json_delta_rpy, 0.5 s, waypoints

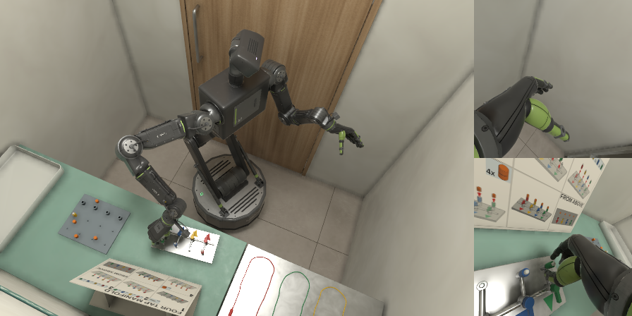R 242 -623 62, -1 0 -100, -15 -99 1, 13, tips 15 27 125, 15 68 125, 7 43 71, -10 41 64, -22 40 57. L 522 278 184, 82 -30 -49, -29 -95 9, 96, tips 15 12 123, 21 -106 124, 4 -106 125, -13 -107 122, -28 -104 102. Base. Camera 757 -723 1542, -35 36 -86, 68 73 3

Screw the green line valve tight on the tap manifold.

{"right": {"position": {"x": 0.2, "y": 0.9, "z": 0.0}, "rotation": {"roll": 0.2, "pitch": -0.6, "yaw": 57.3}, "grip": 0.13, "thumb": {"thumb_x": 0.0, "thumb_y": -0.4, "thumb_z": 0.0}, "index": {"index_x": 0.0, "index_y": -0.6, "index_z": -0.1}, "middle": {"middle_x": -1.0, "middle_y": 0.9, "middle_z": 2.6}, "ring": {"ring_x": 0.0, "ring_y": -0.3, "ring_z": 1.3}, "little": {"little_x": 0.4, "little_y": -0.3, "little_z": 1.4}}, "left": {"position": {"x": -0.4, "y": -0.2, "z": 0.0}}, "base": {"forward": 0.1, "left": 0.0, "turn_left": 0.0}}
